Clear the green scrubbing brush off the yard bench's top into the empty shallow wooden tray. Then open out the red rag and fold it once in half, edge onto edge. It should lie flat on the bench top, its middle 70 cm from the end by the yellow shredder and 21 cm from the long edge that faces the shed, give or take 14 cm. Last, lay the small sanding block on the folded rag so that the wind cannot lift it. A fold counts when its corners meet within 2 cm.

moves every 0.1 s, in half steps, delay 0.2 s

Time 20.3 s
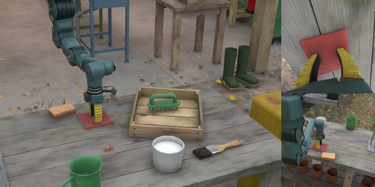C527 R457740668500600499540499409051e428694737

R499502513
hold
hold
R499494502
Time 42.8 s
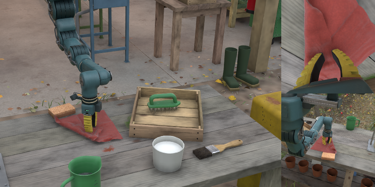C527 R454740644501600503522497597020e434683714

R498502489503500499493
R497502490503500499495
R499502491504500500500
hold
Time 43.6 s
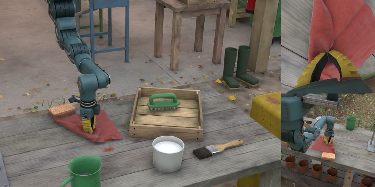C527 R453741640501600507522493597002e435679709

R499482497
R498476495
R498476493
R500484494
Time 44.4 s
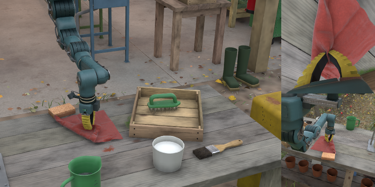C527 R453735639501600507522493597002e435677708

R494490493504512495500
R485480483509526493500
R474472468514540491500
R467470457517552489500
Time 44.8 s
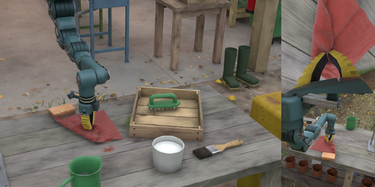C527 R452734638504600509528490596002e434674705

R461480451512560492500
R458494447501562496500
R459512450490562505500
R463524451480558512500
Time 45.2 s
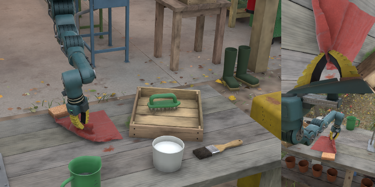C527 R444729629515598514561479576002e429663695

R471536459476548517500
R478542468478538517500
R488536480484524513500
R495526490488512508500
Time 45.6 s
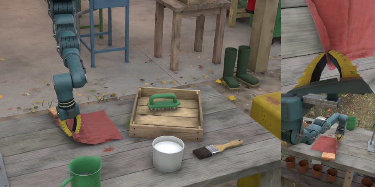C527 R437735620509600496588494548002e427669696

hold
R500504500
R501500498
R500502500499500502500
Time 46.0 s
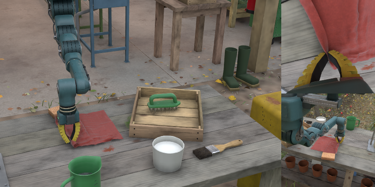C527 R436740618503599489592501540002e428672698

hold
hold
hold
R496498499500500500506
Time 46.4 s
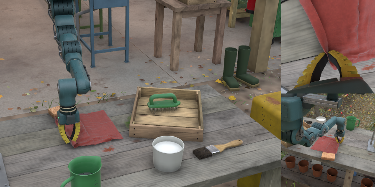C527 R436740618503599489592502540002e428673698

R494498498500500500519
R489494496
R485490494497500501516e494510500
R483482494e493508502
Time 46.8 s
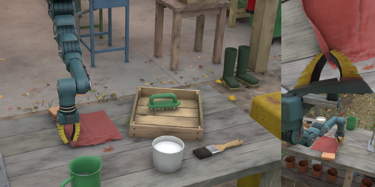C527 R435739617503599489592502540022e428672698

R484476502502500501506e492502503
R484464520504500500500e490512515
R480462546506500500500
R476466574507500503500
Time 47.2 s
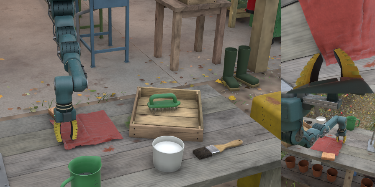C527 R431735617502599489592503540039e426675699

R472470590508500501500
R470470595508500501500
R469470597510500502504
R472470596510500502500
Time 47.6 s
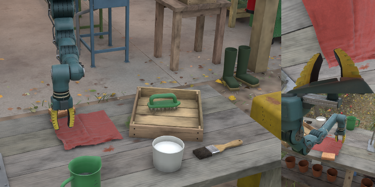C527 R426727633502600493592501540039e422685712

R473472588510500502500
R479480567
R487486544506500500500
R494494521
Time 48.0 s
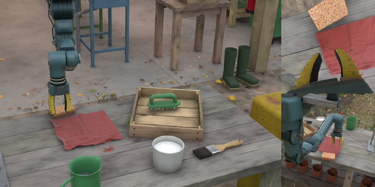C527 R420721652500600498592500540044e418688725

R497498507
hold
hold
R497518492
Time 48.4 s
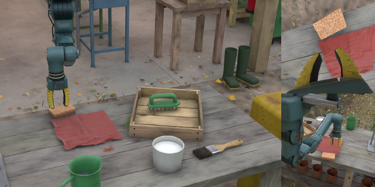C527 R419719657501600500592500540044e417686727

R493538484500498500497
R487560473
R482576468499498502500
R485574473499498502500
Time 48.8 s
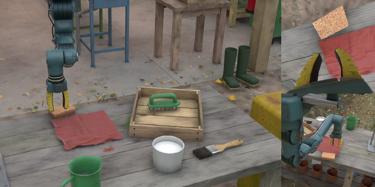C527 R418723655501600500591499541042e417687727

R491558484498498499500
R495536492
R499520497498500499489
R504506500
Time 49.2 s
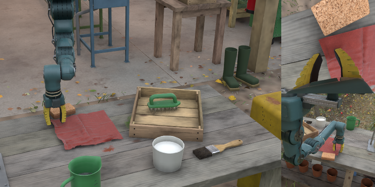C527 R415739650500600501591499542042e416690723

R509502504499500502481
R510504506
R512504507500500500490
R512504507500500500490
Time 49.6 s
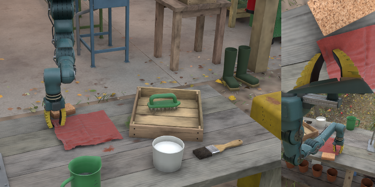C527 R416740650500600500591500542021e417691724

R510504506500500500492
R510504506500500500494
R511504504
R507502503
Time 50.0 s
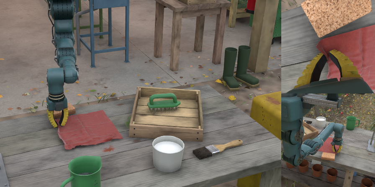C527 R418741651500600500591500542006e417691726

hold
R499500502
R499498502
R502492501
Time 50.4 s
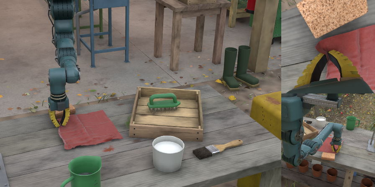C527 R419741651500600500591500542004e418691726

R502482501
R504476500
R507476503
R506484502
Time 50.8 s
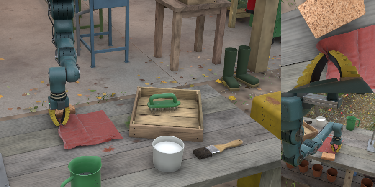C527 R420738652500600500591500542004e418690726

R501494503500500500495
Re499472502
hold
Re498476499
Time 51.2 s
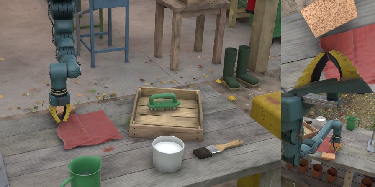C527 R421736652500600500591500542002e418689726

Re498480499
R500500500
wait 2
R496500499500500500510
R493502497500500500523
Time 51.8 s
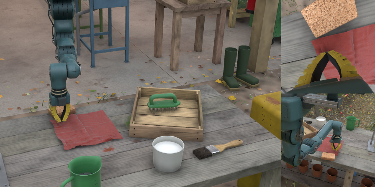C527 R421736652500600500591500542000e418689726

R488504493
R482504491500500500531
R480504490
R481508493501500498511
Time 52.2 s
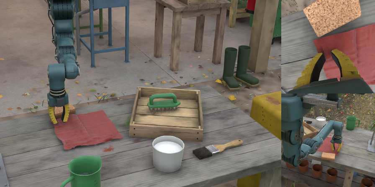C527 R418736651500600500591500542034e417689725

R485512494
R491516495
R496516499
R498514499
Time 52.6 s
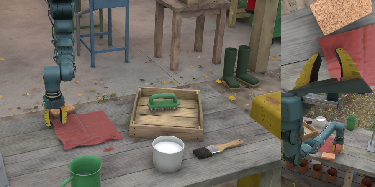C527 R415738649501600500591499542046e416689724

hold
hold
hold
hold
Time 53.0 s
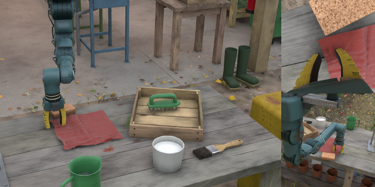C527 R415740649501600500591499542046e416689724

R501502503499500502490
R503502503
R507502505499500502482
R509504505
R510504506500500500490
R510504506500500500490
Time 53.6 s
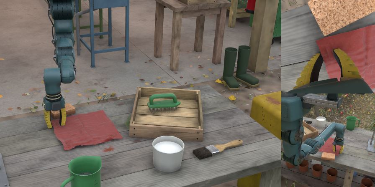C527 R416740650500600500591500542028e417690725

R511504504500500500490
R509504504502500501490
R509504505502500501493
R510504506500500500495
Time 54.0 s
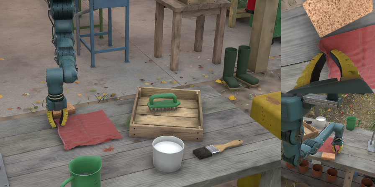C527 R418741651500600500591500542011e417690725

R510504506
hold
R504502501
hold
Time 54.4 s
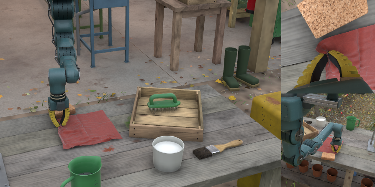C527 R420741651500600500591500542003e418691726

R502498501
R502492501
R502484501
R506476502
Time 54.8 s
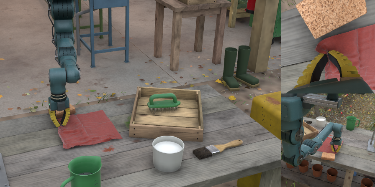C527 R420741652500600500591500542003e418690726

R507474503
R506484502
hold
hold
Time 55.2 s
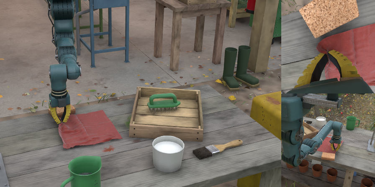C527 R421736652500600500591500542003e418689726

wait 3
R498500499
hold
R498500499
hold
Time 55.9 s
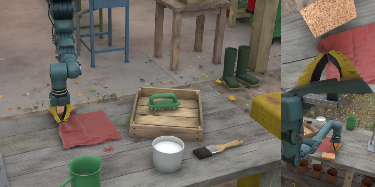C527 R421736652500600500591500542003e418689726

hold
R509486504498500506500
R520470510494500510500
R536454518491498518500
R546450524490500522500
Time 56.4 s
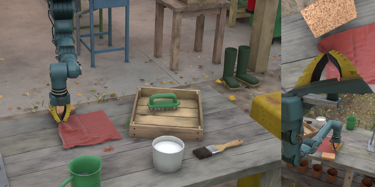C527 R422734652497600499591503542003e420689727

R560454527490500522500
R567468532493500519500
R572484536495500513500
R574498537
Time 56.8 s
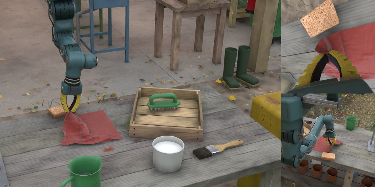C527 R433724658482598491589520542003e426689733

R574514537504500495500
R573526534507500488500
R563540531509500482500
R552550526510500478500
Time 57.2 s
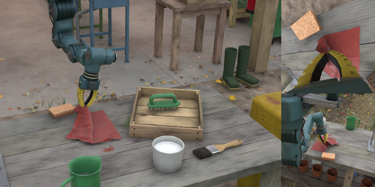C527 R449725666481598491588521541003e431690736

R536554518510500480500
R524550511508500484500
R515538506505500487500
R509526504504500491500
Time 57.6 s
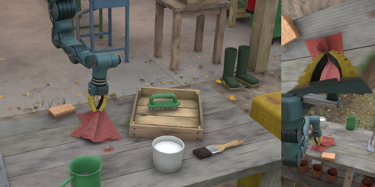C527 R459735671494600497590507542003e430692738

R504514501502500494500
hold
hold
hold
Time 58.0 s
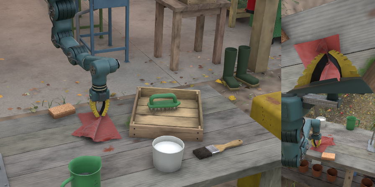C527 R461740671499600500591501542003e429693738

R504498501500500500506
R507498505500500500522
R512494507
R515488506501500498519
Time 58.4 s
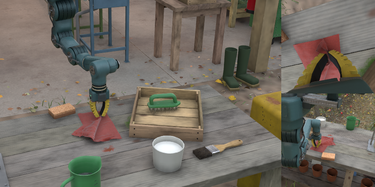C527 R461740672500600500591501542012e429693738

R513476501501504498500
R504468491500512500504
R485464466500532500500
R467464442500552500500
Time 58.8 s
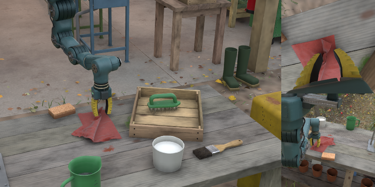C527 R464736672500600500592500540039e431692737

R454466424500564500500
R448470418500570500500
R447474415500572500500
R447474415500572500503
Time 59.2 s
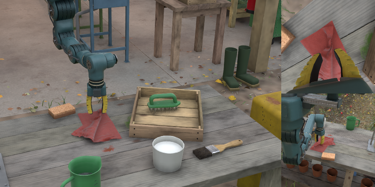C527 R458730662500600500600500508040e431688730

R448472418499572502500
R451474421497568501500
R462480438497552501500
R475488460498534499500
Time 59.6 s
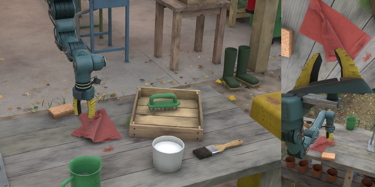C527 R445723641500600501586501449044e430677712

R488494480498518499500
hold
hold
hold
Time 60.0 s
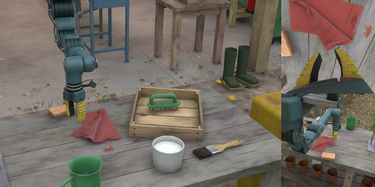C527 R440720634500600500573500431044e429673707

hold
R503516503500492500500
R505536510500484500497
R506560517500474500500
